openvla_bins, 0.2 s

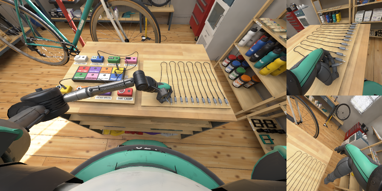R 327 -354 258, 1 52 86, 5 -86 51, 96, tips 15 -12 123, 21 106 124, 4 106 125, -13 107 122, -28 104 102. L 125 25 529, 26 71 65, -74 58 -34, 0, tips 18 -35 106, 19 -57 107, 6 -43 65, -10 -41 57, -22 -41 52. Base. Head 3 53. Camera 472, -1 -51 -86

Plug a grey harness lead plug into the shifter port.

128 128 128 128 128 128 255 128 128 128 128 128 128 128 128 128 128 128 128 128 128 128 128 128 128 128 128 128 0 128 124 127 128 131 126 128 127 127 127 127 128 128 127 127 128 128 128 128 128
